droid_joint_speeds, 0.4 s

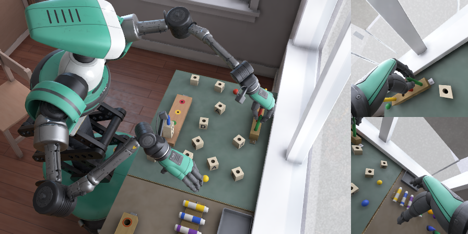R joints 81 63 -38 117 64 -92 40, 562 -267 175, 0 0 -100, 100 0 0, 96, tips 15 -12 123, 21 106 124, 4 106 125, -13 107 122, -28 104 102. L joints 125 19 -110 60 85 -57 46, 762 100 114, -1 0 -100, -100 0 1, 6, tips 15 -36 125, 24 -57 126, 6 -57 126, -10 -40 63, -21 -39 57. Torso joints 103. Base. Camera 708 -805 1157, -19 60 -78, 95 31 1

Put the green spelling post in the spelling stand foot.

[-0.01, 0.00, -0.01, 0.00, -0.01, 0.01, 0.00, 0.00, 0.000, 0.000, 0.000, 0.000, 0.000, 0.000, 0.000, 0.000, 0.000, 0.000, 0.000, 0.000, 0.000, 0.000, 0.000, 0.08, -0.03, 0.00, -0.06, 0.10, -0.07, -0.08, 1.00, 0.000, 0.000, 0.000, -0.003, 0.002, -0.002, 0.000, 0.000, 0.000, 0.000, -0.003, -0.003, 0.002, -0.003, -0.003, 0.004, 0.000, 0.000, 0.000]
